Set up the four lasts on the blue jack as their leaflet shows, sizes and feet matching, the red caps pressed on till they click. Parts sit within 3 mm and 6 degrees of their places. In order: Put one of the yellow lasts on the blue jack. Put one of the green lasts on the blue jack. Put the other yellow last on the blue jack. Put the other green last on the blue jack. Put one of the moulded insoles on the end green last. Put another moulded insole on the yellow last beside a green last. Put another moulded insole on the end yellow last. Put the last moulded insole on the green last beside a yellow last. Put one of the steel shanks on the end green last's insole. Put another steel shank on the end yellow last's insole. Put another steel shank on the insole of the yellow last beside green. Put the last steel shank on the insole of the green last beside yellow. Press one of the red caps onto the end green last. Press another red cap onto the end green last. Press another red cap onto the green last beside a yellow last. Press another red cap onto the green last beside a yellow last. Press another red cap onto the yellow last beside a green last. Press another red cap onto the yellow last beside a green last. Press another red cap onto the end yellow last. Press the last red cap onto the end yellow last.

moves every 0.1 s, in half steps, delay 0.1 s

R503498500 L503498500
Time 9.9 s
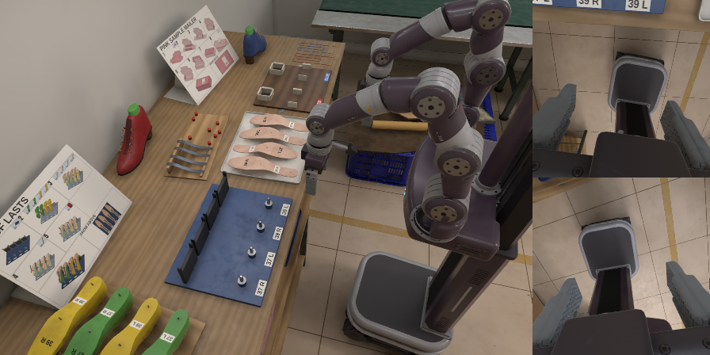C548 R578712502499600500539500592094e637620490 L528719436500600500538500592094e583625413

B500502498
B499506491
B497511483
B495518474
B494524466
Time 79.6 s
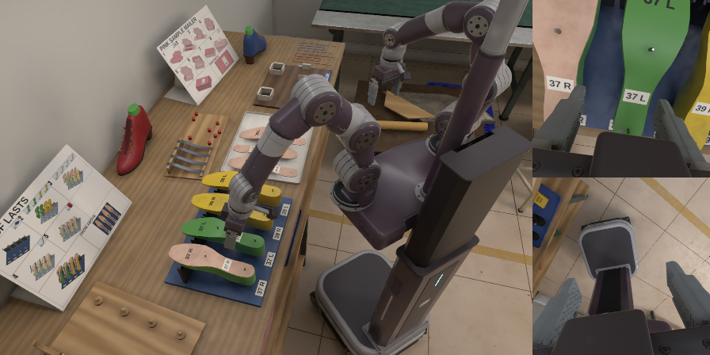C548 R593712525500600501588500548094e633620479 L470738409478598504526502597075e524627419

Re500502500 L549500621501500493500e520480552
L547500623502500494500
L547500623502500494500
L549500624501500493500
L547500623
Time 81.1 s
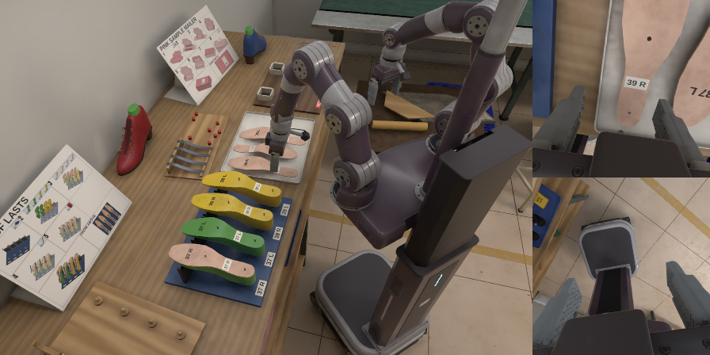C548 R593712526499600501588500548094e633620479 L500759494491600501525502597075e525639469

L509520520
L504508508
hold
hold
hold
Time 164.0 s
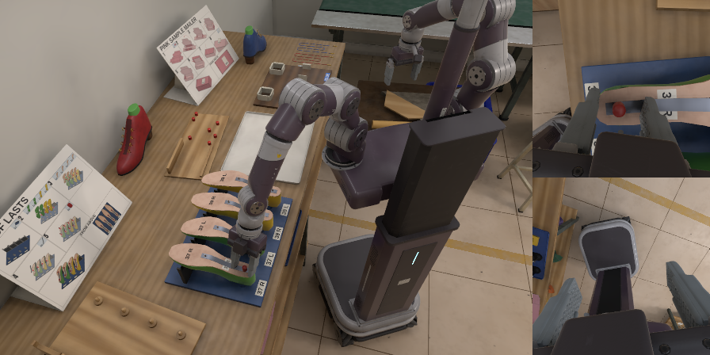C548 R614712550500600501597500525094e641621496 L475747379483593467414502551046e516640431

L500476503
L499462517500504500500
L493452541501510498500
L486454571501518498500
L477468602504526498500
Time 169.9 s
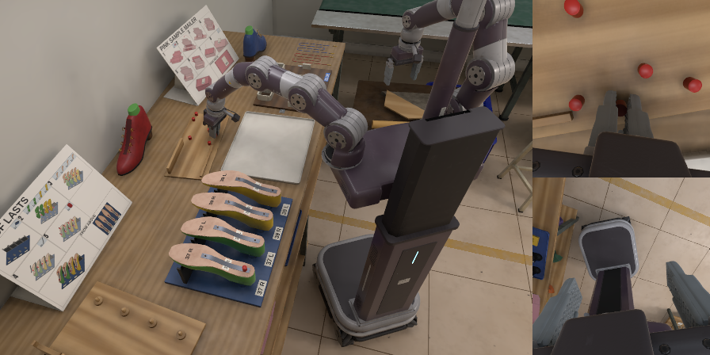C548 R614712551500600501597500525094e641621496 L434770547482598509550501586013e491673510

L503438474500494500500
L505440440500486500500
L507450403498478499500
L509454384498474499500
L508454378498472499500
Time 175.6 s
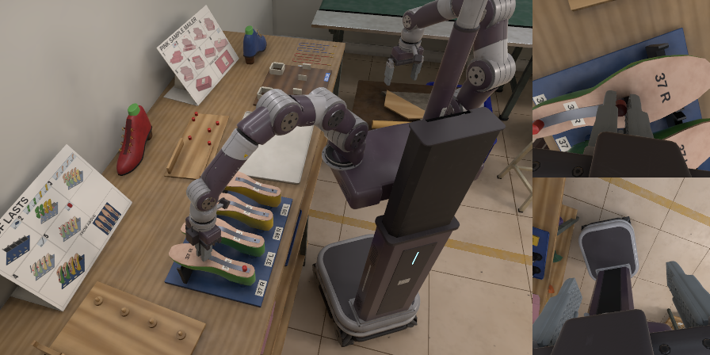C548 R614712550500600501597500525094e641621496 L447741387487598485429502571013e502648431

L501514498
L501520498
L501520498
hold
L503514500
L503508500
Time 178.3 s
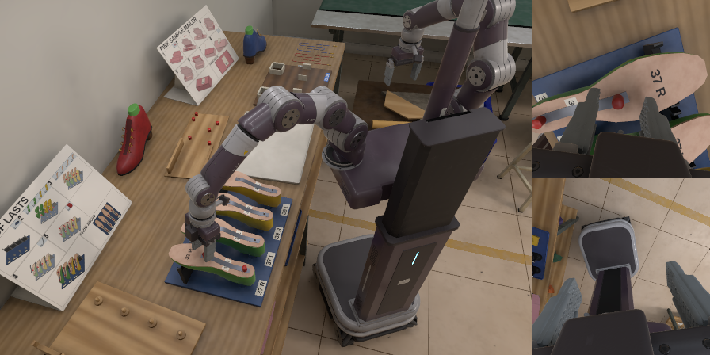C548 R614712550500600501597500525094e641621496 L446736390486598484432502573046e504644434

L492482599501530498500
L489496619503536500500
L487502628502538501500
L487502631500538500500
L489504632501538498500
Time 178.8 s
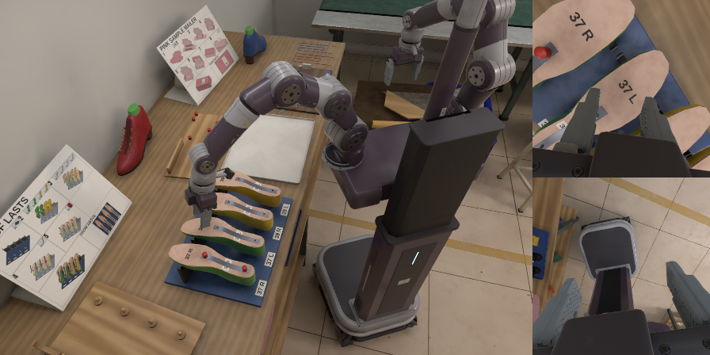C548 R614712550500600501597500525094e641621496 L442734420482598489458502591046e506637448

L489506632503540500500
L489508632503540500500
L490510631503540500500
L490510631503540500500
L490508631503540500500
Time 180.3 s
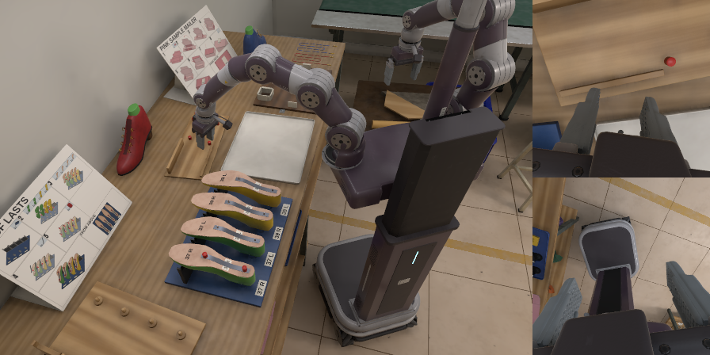C548 R614712550500600501597500525094e641621496 L431754521484598510558501581046e492655493

L495538586504526501500
L496528566503520500500
L496518546502514501500
L500510526502508501500
L501504511502504501500
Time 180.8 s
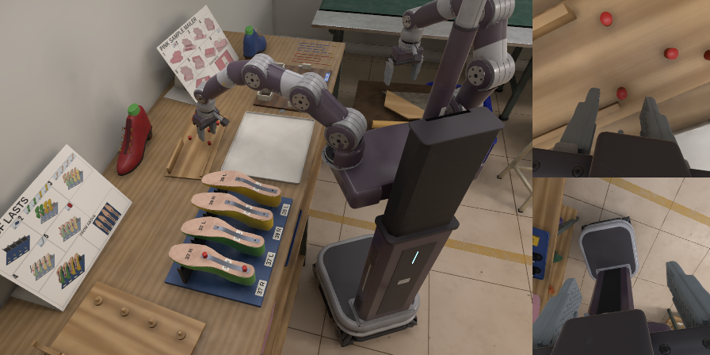C548 R614712551500600501597500525094e641621496 L429761536486598513570501571046e489665501

hold
hold
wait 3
L504496495
hold
hold
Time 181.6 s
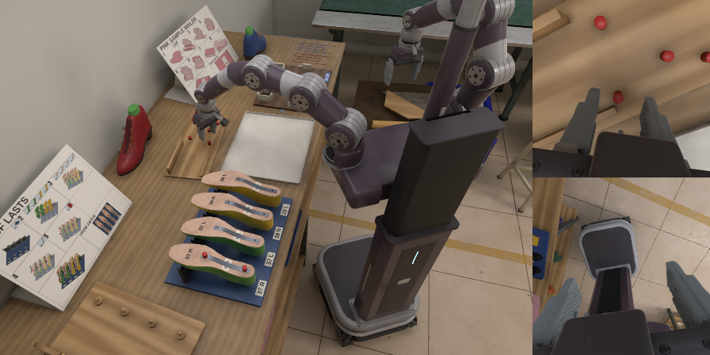C548 R614712551500600501597500525094e641621496 L430762537486598514571500570046e489666502

L501498498
hold
L501498498500500500481
L501506498
L501518498
L501530498
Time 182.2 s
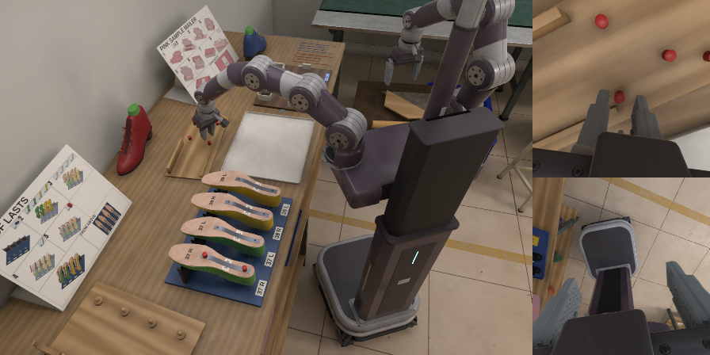C548 R614712550500600501597500525094e641621496 L429764537486598514571500570027e489668502

L501538498
L501534498
L503524500
L503510500
hold
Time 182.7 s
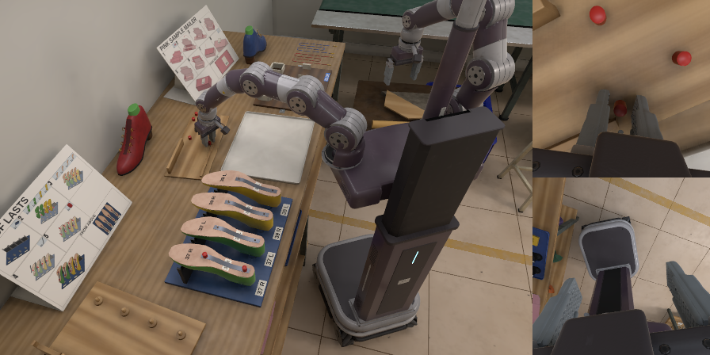C548 R614712551500600501597500525094e641621496 L429772537486598514571500570027e487673503

hold
hold
L501496498499500502473
hold
L501498498500500500500
hold
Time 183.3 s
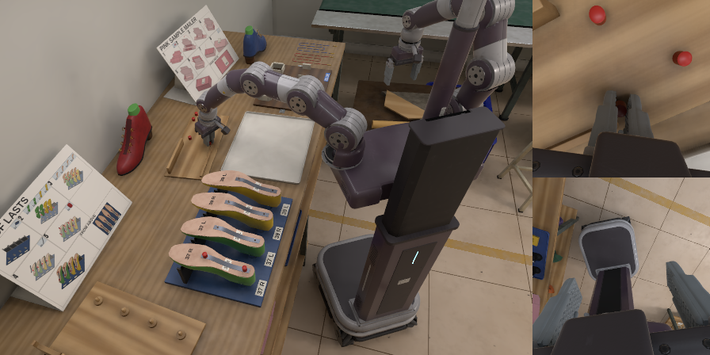C548 R614712551500600501597500525094e641621496 L429772537485598514571501570013e487673503

L503496497
L504484498
L503468497
L505450491500498500500
L509436479500494500500
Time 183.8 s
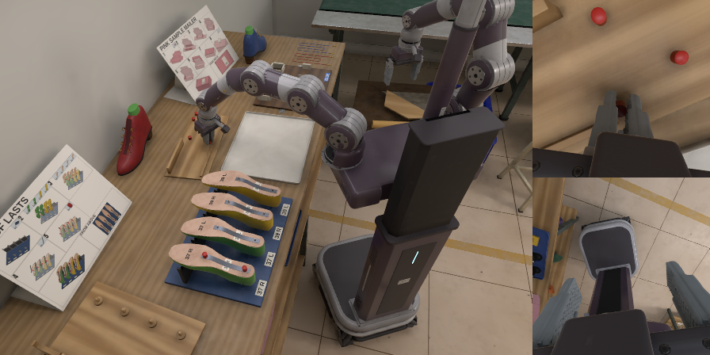C548 R614712551500600501597500525094e641621496 L429768536485598514571501570013e488669502

L523436446500486500500
Re500502500 L535444412500476500500e524414455
L540444393498470499500
L542444390498470499500
L544446389500470497500
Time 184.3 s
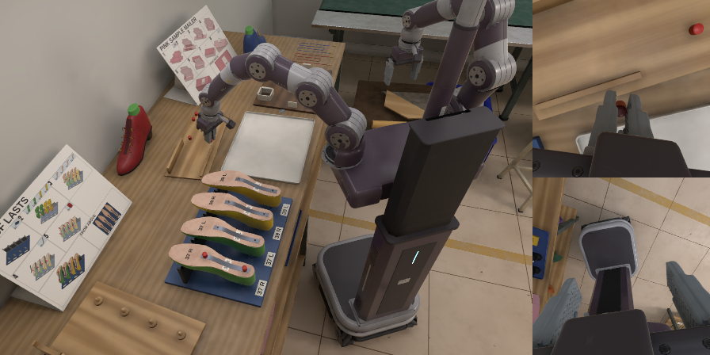C548 R614712550500600501597500525094e641621496 L436752517482598511557501582013e496647489

L542446390498470496500
L542446387497468497500
L543450386498468499500
L545458384498468499500
L545466380497466497500
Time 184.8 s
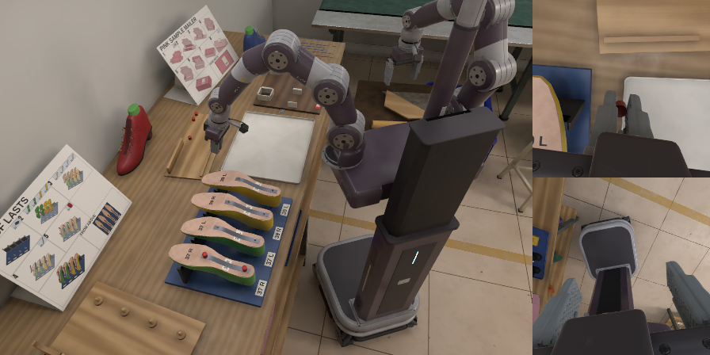C548 R614712550500600501597500525094e641621496 L447739491480598507534500594013e507634477

L545476380497466497500
L547484378498466499500
L547488378498466499500
L547490378497466497500
L548496377497466497500
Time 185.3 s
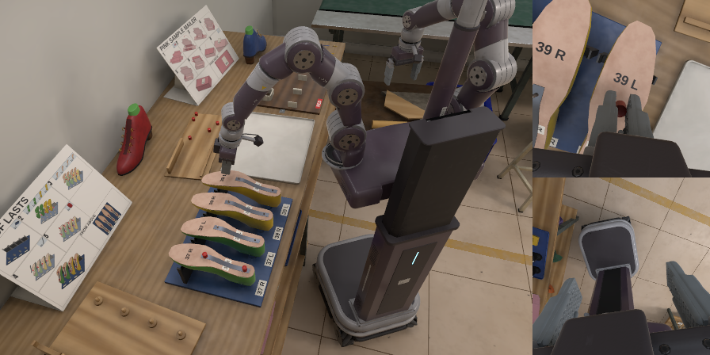C548 R614712550500600501597500525094e641621496 L460733456479598501501499600013e520626461

L548504377498464499500
L547512378497466500500
L545520380496466499500
L545526384497466497500
L542528390497468497500
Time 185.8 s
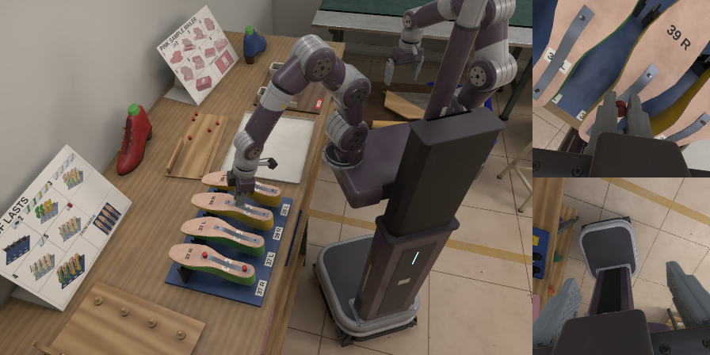C548 R614712550500600501597500525094e641621496 L471735428480598495473500596013e523626452

L538526405497474497500
L532520423497478500500
L524514445497484500500
L516510464498490499500
L509504482498494499500
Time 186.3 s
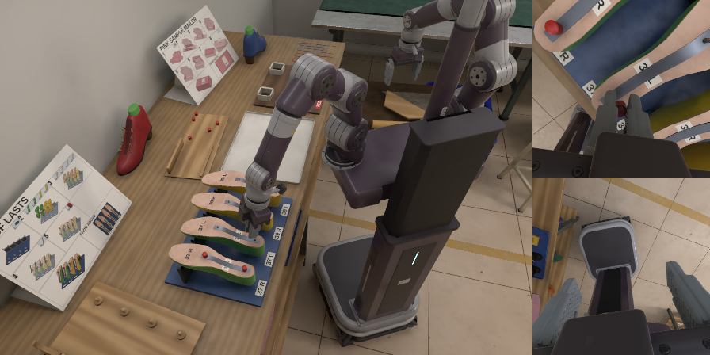C548 R614712550500600501597500525094e641621496 L480742405483598490452500588013e523631440

hold
hold
hold
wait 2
L500498503
hold
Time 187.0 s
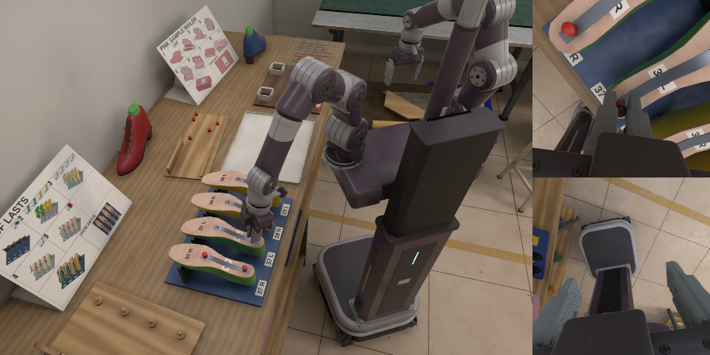C548 R614712550500600501597500525094e641621496 L481742402484598489450501587013e523631439

L500498503
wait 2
L501504506
L499510507
L499508507
hold
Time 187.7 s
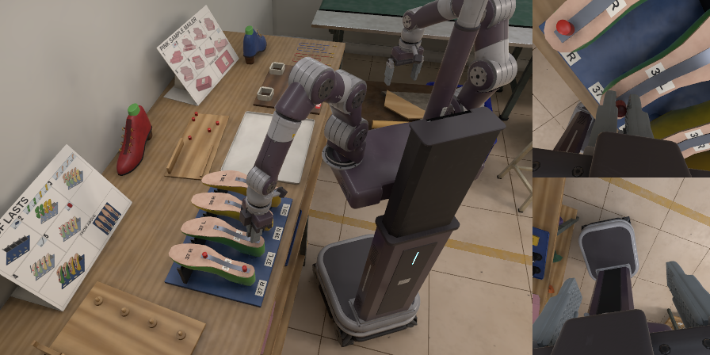C548 R614712550500600501597500525094e641621496 L481744403484598489450501587013e522632439

hold
hold
L503502500
L503506500
L502510501
L502510501
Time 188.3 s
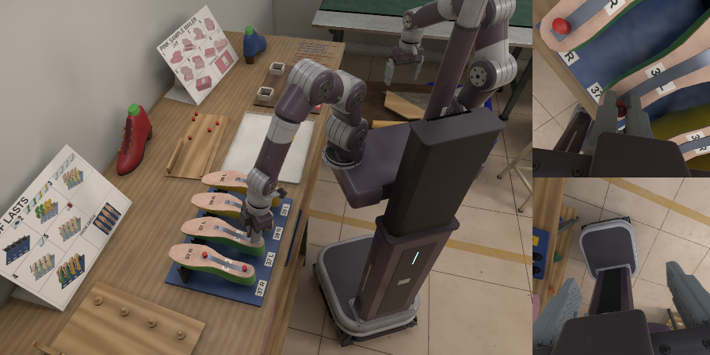C548 R614712550500600501597500525094e641621496 L481745403484598489450501587013e521633438

hold
hold
hold
L502506501
L502512501
L500514500
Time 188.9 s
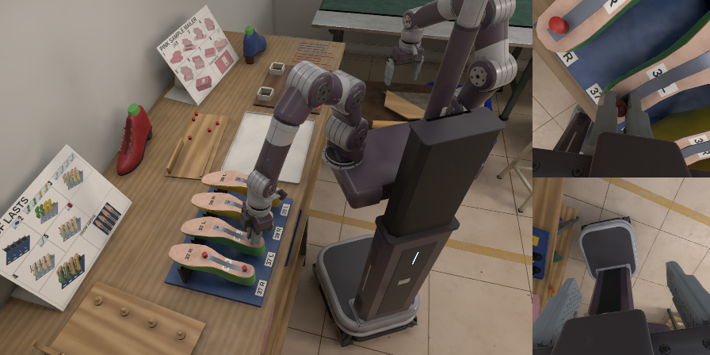C548 R614712550500600501597500525094e641621496 L481747404483598489450501587013e520634437

L500516500
L500518500
hold
L500512500
L500504500
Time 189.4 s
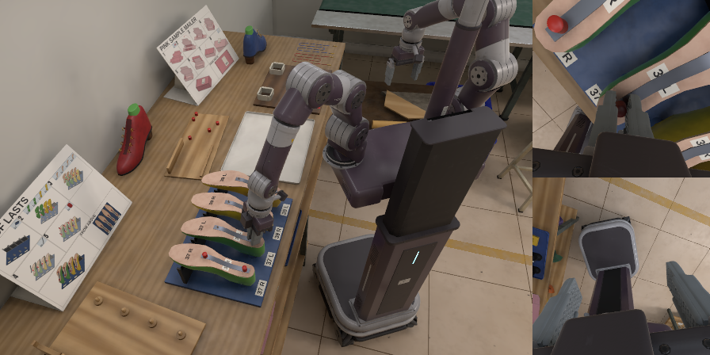C548 R615712551499600501597500525094e641621496 L481747404483598489450501587013e520634437

L500498500
L500494500
L502492501
hold
hold
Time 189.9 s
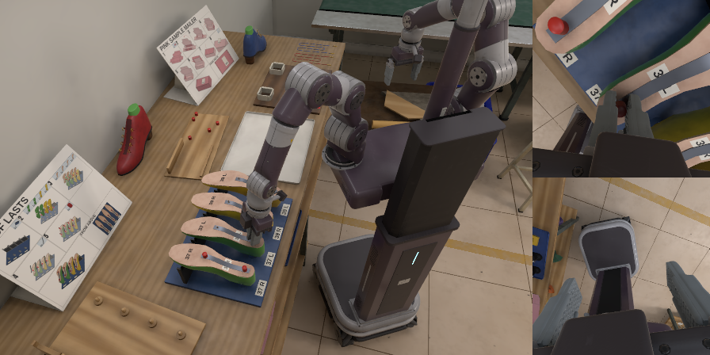C548 R614712550500600501597500525094e641621496 L481747403483598489450501587013e520634437

hold
L502500501
L502502501
hold
hold
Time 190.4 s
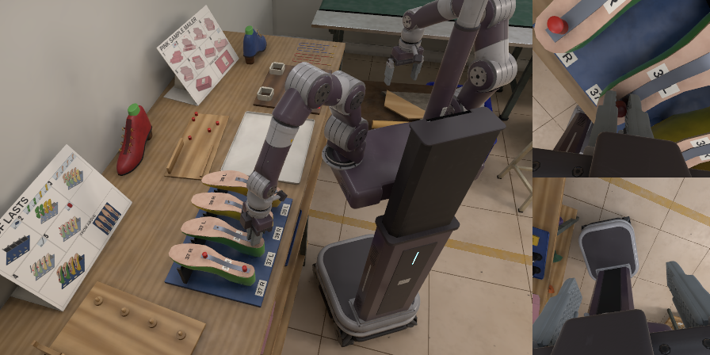C548 R614712550500600501597500525094e641621496 L481747403483598489450501587013e520634437

L502498501500500500533
hold
hold
hold
L500492503
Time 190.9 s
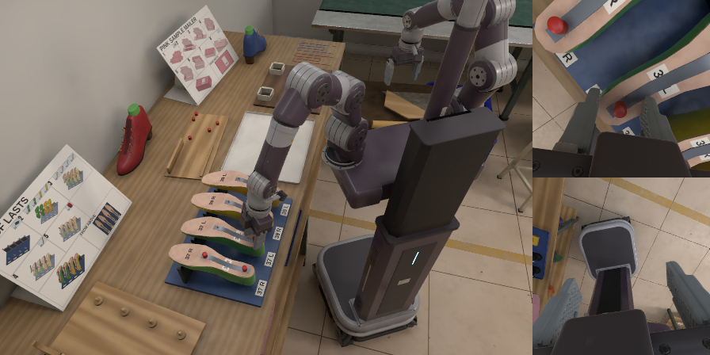C548 R614712550500600501597500525094e641621496 L481747403483598489450501587046e520634437

L502478504
L500464516499504502500
L492452535499508502500
L483454566499514502500
L475466598500522503500
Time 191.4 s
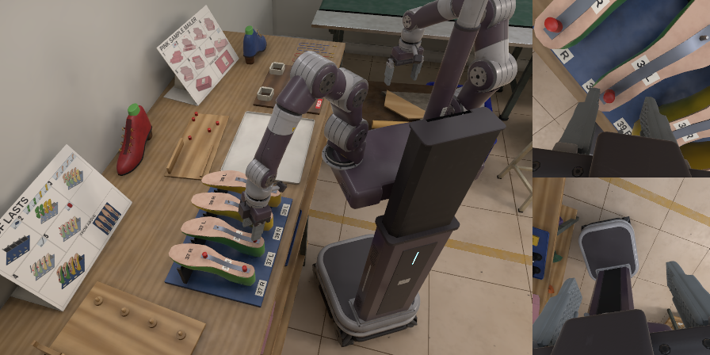C548 R614712550500600501597500525094e641621496 L479738411482598489455502589046e524628445

L470478620500528503500
L467482627500528503500
L465486629502530504500
L467488630502530504500
L467490630502530504500
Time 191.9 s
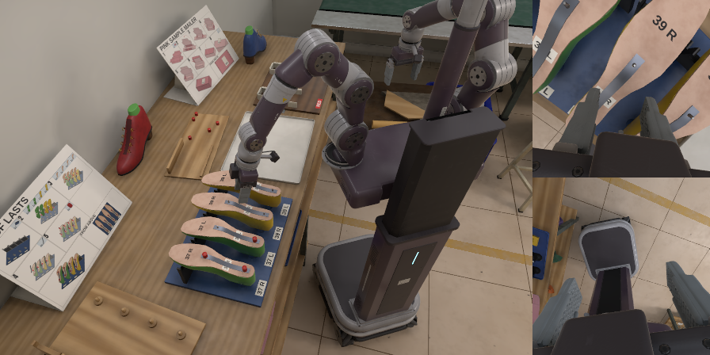C548 R614712550500600501597500525094e641621496 L469734443477597493480502598046e526624459

L469494631502530504500
L469502631503530505500
L467510633503532505500
L466518632505530504500
L467528630505530504500
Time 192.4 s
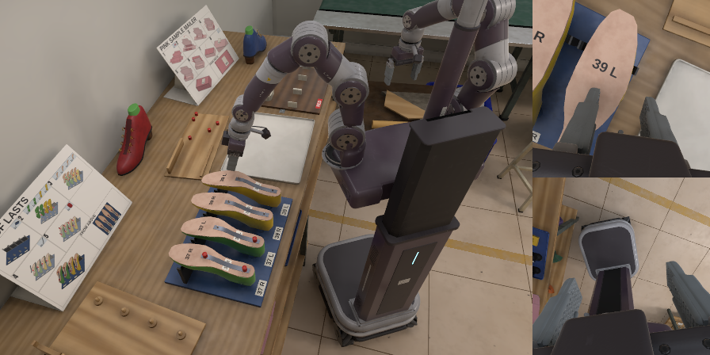C548 R614712550500600501597500525094e641621496 L459735477473596500507502600046e520627471

L468534629505530504500
L470534627506530505500
L471534628506530505500
L471534628505530504500
L470534627505530504500
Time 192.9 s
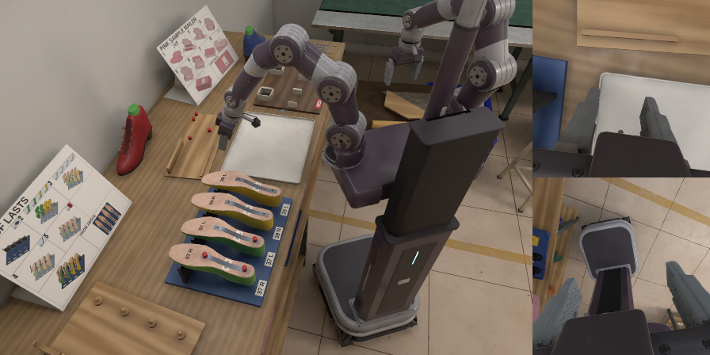C548 R614712550500600501597500525094e641621496 L451744508471595509531501595046e511634483

L470534627506528505500
L470534627505528507500
L471534625503530505500
L472534624505530504500
L473534622505528504500
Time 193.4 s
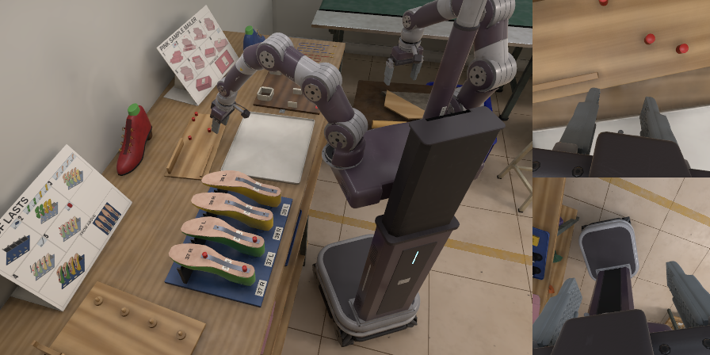C548 R614712551500600501597500525094e641621496 L441754544472594519556500583046e500653504

L476530609505526504500
L480524589505522504500
L484518567505516504500
L490512551505512504500
L495506532503508503500
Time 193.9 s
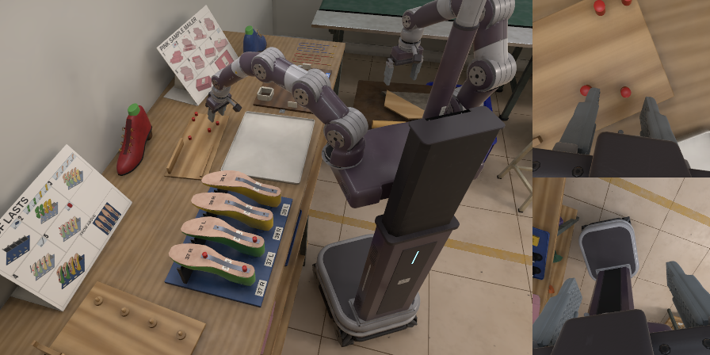C548 R614712551500600501597500525094e641621495 L435761566474593525570500571046e496670514

L497502513
L500500503
hold
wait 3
L503496497
hold
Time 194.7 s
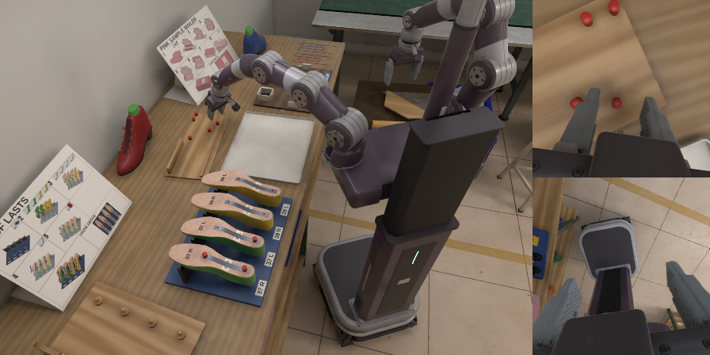C548 R614712551500600501597500525094e641621496 L435761568474593526571500570046e496671515

L503496497
hold
hold
L501508498499500502481
L501518498
L503530497
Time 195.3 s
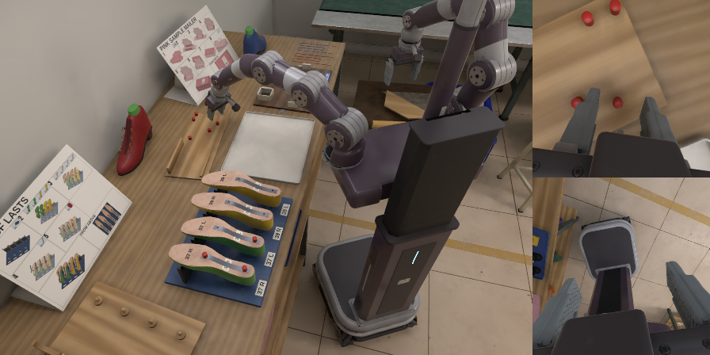C548 R614712550500600501597500525094e641621496 L435762568474593526571500570035e496672515

L503538497
L501532498
L501522498
L503510500
hold
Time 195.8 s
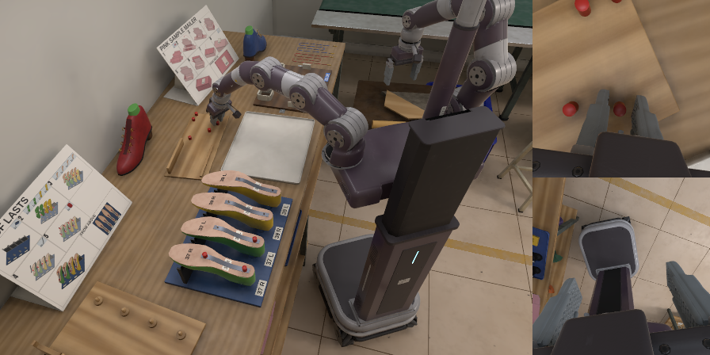C548 R614712551500600501597500525094e641621495 L434771568474593526571501570027e494678516

hold
hold
L501496498500500500473
hold
hold
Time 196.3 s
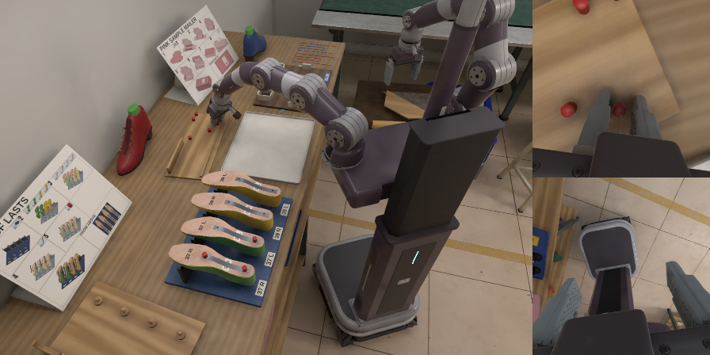C548 R614712551500600501597500525094e641621496 L434771568474593526571501570013e494678516

hold
L503490497
L503476497
L502458491500498500500
L505442478500496500500
L509438448500490500500
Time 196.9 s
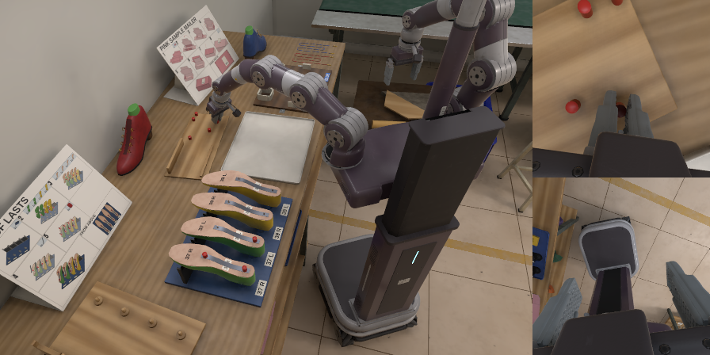C548 R614712551500600501597500525094e641621496 L435765567473593526570501571013e496671514

L510448408498484499500
L511458381498478499500
L513460369498474499500
L514460368498474499500
L516462369497474497500
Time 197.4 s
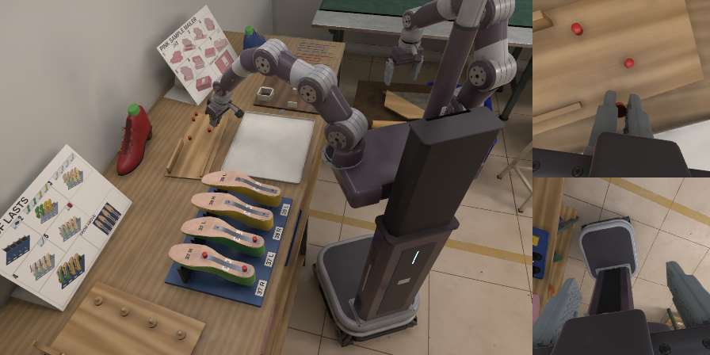C548 R614712550500600501597500525094e641621496 L437752540469593521557500582013e500650499

L516462369497474497500
L514460368498474499500
L513460366498474499500
L514460365497474500500
L516462366497474500500
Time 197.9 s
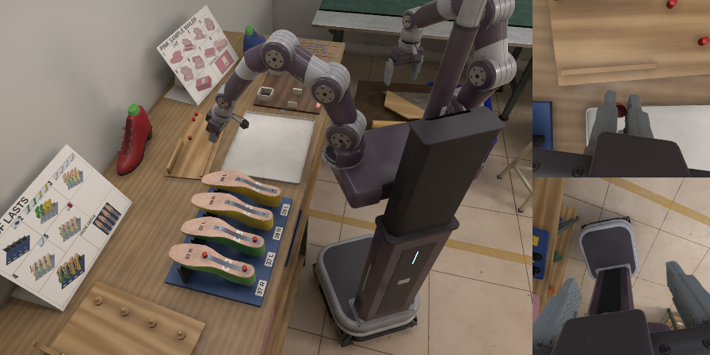C548 R614712550500600501597500525094e641621496 L441743509466593514538500592013e506639484

L516466366498474499500
L514472365498474499500
L515478363497474497500
L515484360497474497500
L515486360498472499500
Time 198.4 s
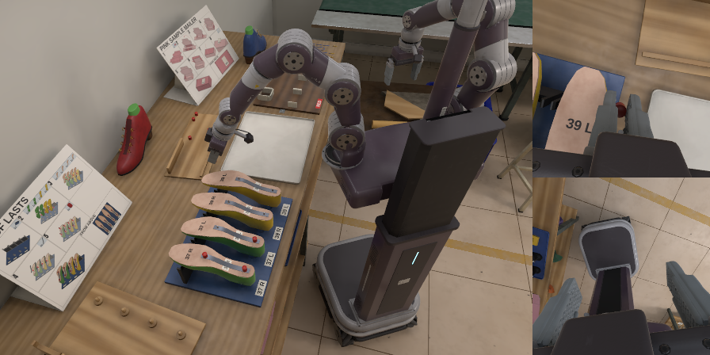C548 R614712550500600501597500525094e641621496 L446735470464593505514500599013e515630466

L516490362497472500500
L516492362497472500500
L515496363497472500500
L517502365498474499500
L515508376498476499500
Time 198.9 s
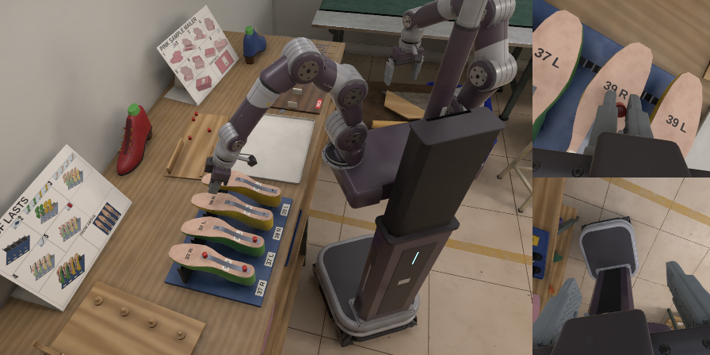C548 R614712550500600501597500525094e641621496 L450733434463593496489500599013e517630452

L513510395497480500500
L511508419497484500500
L508506445497488500500
L505502468497492500500
hold
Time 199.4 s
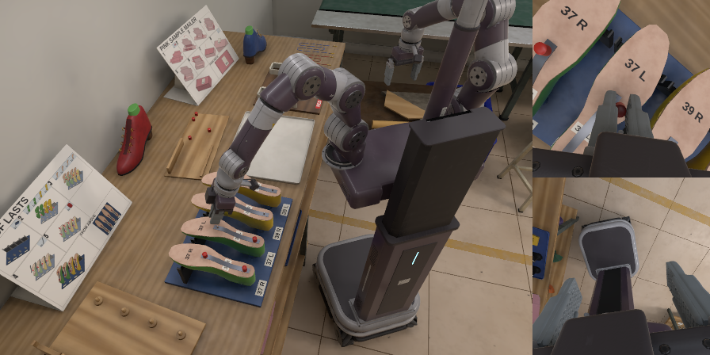C548 R614712550500600501597500525094e641621496 L452735413464593491476500597013e516633445

hold
hold
hold
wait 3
L500506503
L499514504
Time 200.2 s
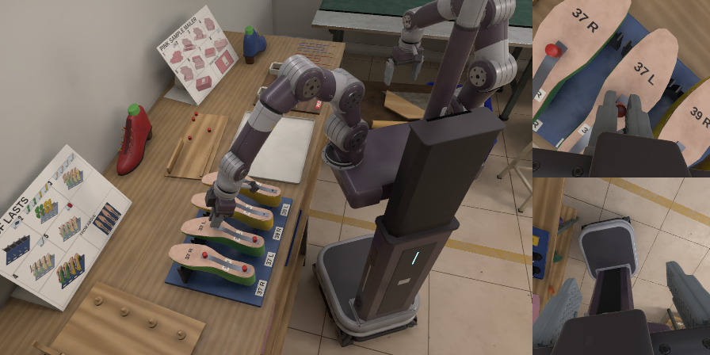C548 R614712550500600501597500525094e641621496 L453735411465593489474501597013e516633444

L499514504
L502512501
L502510501
L502508501
L502510501
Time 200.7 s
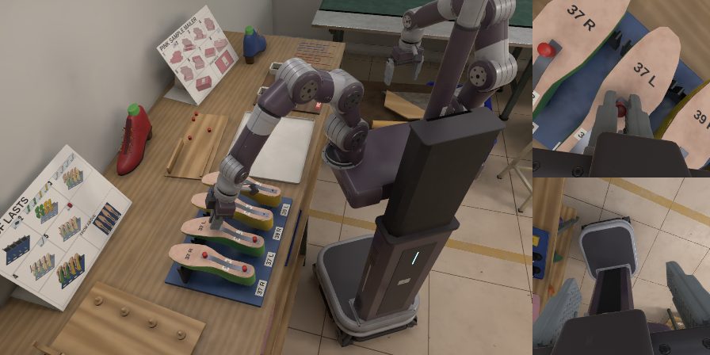C548 R615712550500600501597500525094e641621496 L452738411464593489474501597013e514635444

hold
hold
L502502501
L503494503
L502486501
L502480501
